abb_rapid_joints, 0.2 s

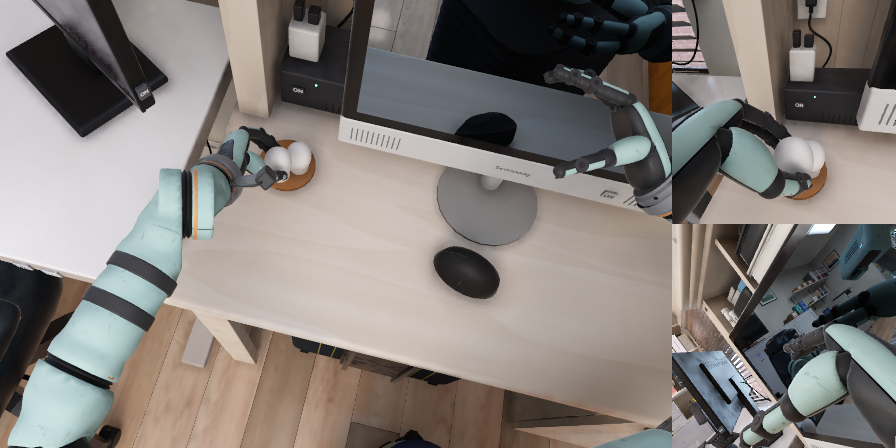R joints 3 73 51 142 62 -39 135, 468 -283 344, 54 84 5, 81 -54 24, 81, tips 13 -10 103, 18 89 104, 3 90 105. L joints 108 39 -76 71 -101 43 -132, 693 -76 111, -14 -63 -76, -98 21 0, 34, tips 13 -15 105, 18 -61 105, 3 -62 105. Torso joints 94. Camera 355 75 743, 30 -25 -92, -52 -85 6
T_ROB_R: MoveAbsJ [3.1,73.4,51.2,142.0,62.4,-39.0,134.9], vmax, fine, tool0;
T_ROB_R: g_MoveTo 80.6;
T_ROB_R: Set_thumb [12.6,-10.3,103.3];
T_ROB_R: Set_index [17.8,89.0,104.3];
T_ROB_R: Set_middle [3.4,89.6,105.3];
T_ROB_L: MoveAbsJ [108.0,39.0,-75.7,71.4,-100.7,42.8,-132.1], vmax, fine, tool0;
T_ROB_L: g_MoveTo 33.7;
T_ROB_L: Set_thumb [12.5,-15.2,104.6];
T_ROB_L: Set_index [17.6,-60.9,105.2];
T_ROB_L: Set_middle [3.5,-62.1,105.1];
Set_torso [94.0];

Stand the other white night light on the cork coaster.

T_ROB_R: MoveAbsJ [3.1,73.4,51.3,142.0,62.4,-38.9,134.8], vmax, fine, tool0;
T_ROB_L: MoveAbsJ [107.3,35.7,-74.8,61.3,-97.6,42.9,-138.8], vmax, fine, tool0;
T_ROB_L: g_MoveTo 18.9;
T_ROB_L: Set_thumb [14.5,-29.2,101.6];
T_ROB_L: Set_index [17.0,-53.2,103.4];
T_ROB_L: Set_middle [3.1,-57.4,104.0];
